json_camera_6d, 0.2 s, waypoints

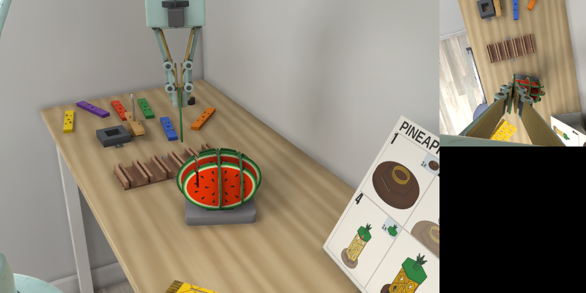R -87 -111 1277, 1 89 46, 100 -4 6, 4. Base. Camera 737, -2 -89 -45
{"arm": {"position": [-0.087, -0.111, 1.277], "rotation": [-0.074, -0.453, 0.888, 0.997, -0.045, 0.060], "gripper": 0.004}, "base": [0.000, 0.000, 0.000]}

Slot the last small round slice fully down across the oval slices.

{"arm": {"position": [-0.061, -0.099, 1.262], "rotation": [-0.042, -0.449, 0.892, 0.999, -0.038, 0.027], "gripper": 0.000}, "base": [0.000, 0.000, 0.000]}
